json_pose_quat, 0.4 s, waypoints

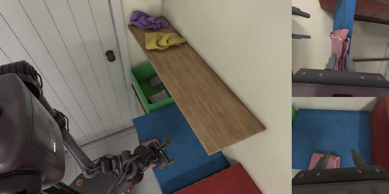R 515 -88 921, 58 10 -81, 17 -98 0, 64. L 418 -7 809, 98 -7 -20, -20 2 -98, 25. Base. Camera 335 -364 1800, 20 58 -79, 93 -38 -5
{"right": {"position": [0.515, -0.088, 0.921], "rotation": [0.027, -0.947, -0.083, -0.309], "gripper": 0.064}, "left": {"position": [0.418, -0.007, 0.809], "rotation": [0.429, -0.528, 0.569, -0.462], "gripper": 0.025}, "base": [0.000, 0.000, 0.000]}

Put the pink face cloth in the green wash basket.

{"right": {"rotation": [0.027, -0.948, -0.083, -0.307]}, "left": {"rotation": [0.428, -0.530, 0.569, -0.461], "gripper": 0.000}, "base": [0.000, 0.001, 0.001]}
